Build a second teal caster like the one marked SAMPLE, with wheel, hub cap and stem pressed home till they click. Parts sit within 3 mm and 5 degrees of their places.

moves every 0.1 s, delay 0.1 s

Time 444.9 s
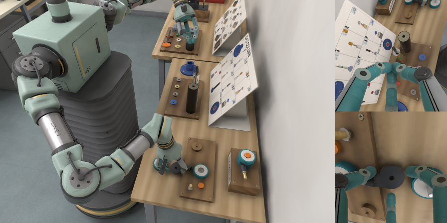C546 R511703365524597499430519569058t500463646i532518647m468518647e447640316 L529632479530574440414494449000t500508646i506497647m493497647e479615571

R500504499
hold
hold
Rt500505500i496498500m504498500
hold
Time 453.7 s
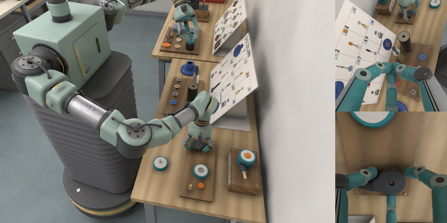C546 R534701389499600499422500562051t500466646i528517646m471517646e478635348 L529632479530574440414494449000t500508646i506497647m493497647e479615571

Rt500504500i496498500m504497500
Ri496498500m504497500
Rt500504501i501500500m499500500
Rt500508498i489493496m512493496
Rt500517493i477486488m524487488
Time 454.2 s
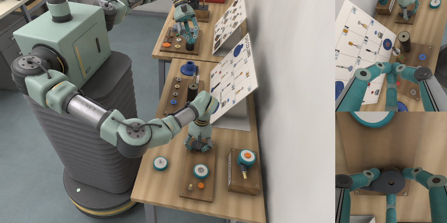C546 R534701389499600499422500562045t500470647i526515647m474515647e478635348 L529632479530574440414494449000t500508646i506497647m493497647e479615571

Rt500524488i468481481m533481480
R498497499i469483482m531482481
R498489499
R498481499
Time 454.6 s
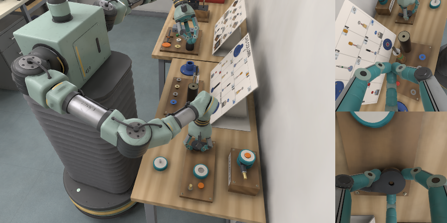C546 R534701389499600499422500562040t500472646i525514646m476514646e478635348 L529632479530574440414494449000t500508646i506497647m493497647e479615571

R499475500
R498474500
R499480500
hold
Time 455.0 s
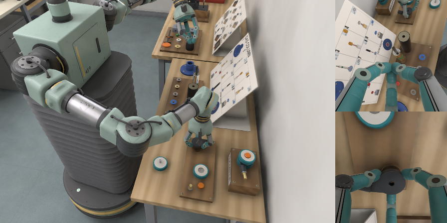C546 R534695389500600499422500562040t500473646i525514646m476514646e478631347 L529632479530574440414494449000t500508646i506497647m493497647e479615571

hold
hold
Ri469484482
hold
R498497500501499499500 L498499499499499501500t500497499i496502498m504503498
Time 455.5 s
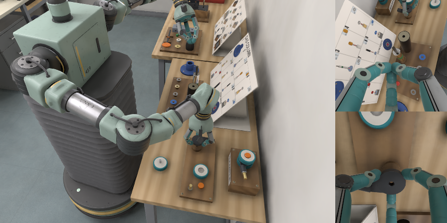C546 R534693389499600499422500562040t500473646i524514646m476514646e479629346 L529632479530574440414494449000t500508646i506497647m493497647e479615571

R494491500507494498500 L495500494496496505500t500506501i505497500m495498500
R489485500513489497500 L491501488492491511500t500523501i521487501m479488501
R484479501519484497500 L486502481487485517500t500529500i531482500m469482500
R481475501523481496500 L483502475483481523500t500528499i527484499m473484499
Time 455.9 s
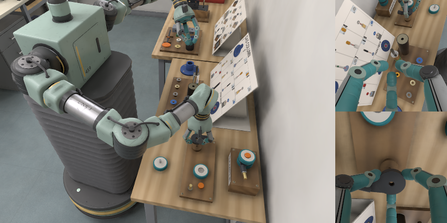C546 R533690390501600507418497556040t500473646i524514646m476514646e477630343 L528633477529573438418486445026t500523648i517490648m482491647e479615571

R480474502524479495500 L481503472480478526500t500516499i516491499m485491499
R479473502525479493500 L480504471479477529500
R479474503525479492500i468485482 L479506470479478530500t500501500i502499500
R479475502526479491500 L480506470479478531500
